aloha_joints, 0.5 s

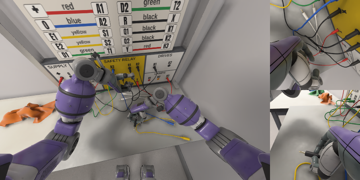R joints 43 28 -46 102 79 -79 -22, 302 -2 848, -51 10 -85, 22 98 -1, 0, tips 18 35 106, 19 56 108, 7 45 63, -10 43 56. L joints 42 16 -16 123 57 -98 152, 445 1 1039, 28 -95 -14, 1 -14 99, 12, tips 18 -28 107, 17 -66 108, 6 -43 74, -10 -41 66. Torso joints 479. Base. Head 0 52. Camera 137 0 1362, 62 0 -79, 0 -100 0
[0.734, 0.279, -0.280, 2.140, 1.002, -1.713, 2.645, 0.12, 0.018, -0.028, 0.107, 0.017, -0.066, 0.108, 0.006, -0.043, 0.074, -0.010, -0.041, 0.066, 0.752, 0.493, -0.797, 1.774, 1.378, -1.373, -0.384, 0.00, 0.018, 0.035, 0.106, 0.019, 0.056, 0.108, 0.007, 0.045, 0.063, -0.010, 0.043, 0.056, 0.479, 0.000, 0.000, 0.000, -0.001, 0.908]

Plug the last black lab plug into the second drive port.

[0.733, 0.279, -0.280, 2.139, 1.002, -1.712, 2.644, 0.13, 0.018, -0.028, 0.107, 0.017, -0.066, 0.107, 0.006, -0.044, 0.075, -0.010, -0.041, 0.066, 0.687, 0.691, -0.625, 2.105, 1.312, -1.366, 0.245, 0.00, 0.020, 0.052, 0.096, 0.023, 0.039, 0.097, 0.007, 0.045, 0.062, -0.010, 0.043, 0.056, 0.479, 0.000, 0.000, 0.000, 0.000, 0.907]
